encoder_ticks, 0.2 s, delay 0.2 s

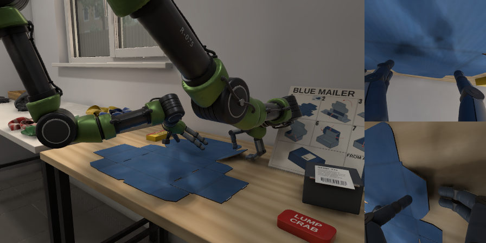R joints 6 40 46 61 -94 84, 691 -137 18, 0 37 -93, 0 -93 -37, 46, tips 0 -32 129, 12 31 131, -12 31 131. L joints -28 10 93 -52 -84 -50, 638 67 34, 71 -8 -70, 5 100 -6, 124, tips 0 69 148, 12 -70 148, -12 -74 147. Torso joints 558. Base. Camera -135 -561 330, 74 64 -21, 65 -76 1
2117,2508,2574,2747,978,3003,46,0,-32,129,12,31,131,-12,31,131,1732,2159,3110,1458,1092,1476,124,0,69,148,12,-70,148,-12,-74,147,558,0,0,2048

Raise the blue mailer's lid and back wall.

2117,2509,2571,2747,980,3001,46,0,-32,129,12,31,131,-12,31,131,1630,1997,3308,1434,991,1507,126,0,74,146,12,-74,147,-12,-74,147,559,0,0,2048
